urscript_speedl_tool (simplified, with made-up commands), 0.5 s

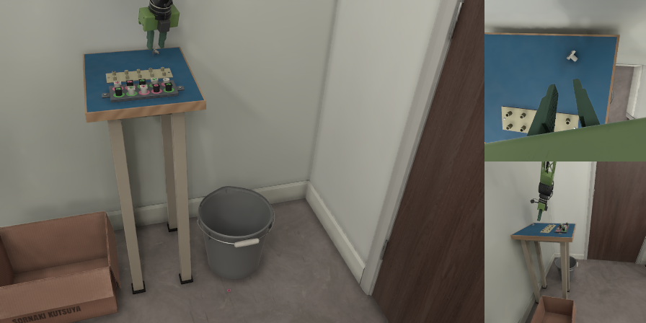R -254 558 1384, -21 94 27, 83 2 56, 28. Camera 1401, 2 58 81, 100 -4 0

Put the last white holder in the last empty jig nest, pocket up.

speedl(in_tool([0.072, 0.025, 0.038, 0.13, 0.09, -0.68]), a=5)
rq_move(186)
